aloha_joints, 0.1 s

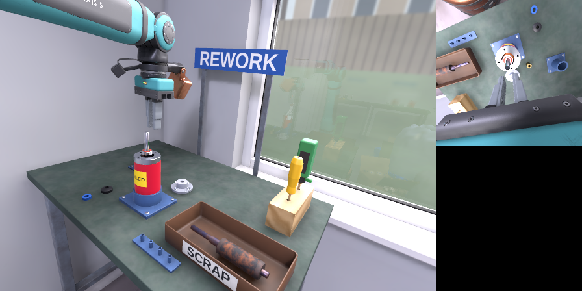R joints -39 5 88 0 87 21, 562 410 1017, 0 0 -100, -31 95 0, 16. Camera 415 -178 1168, 49 81 -32, 87 -49 9
[-0.685, 0.083, 1.544, 0.000, 1.511, 0.367, 0.14]

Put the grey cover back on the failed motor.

[-0.660, 0.149, 1.542, 0.000, 1.448, 0.542, 0.14]
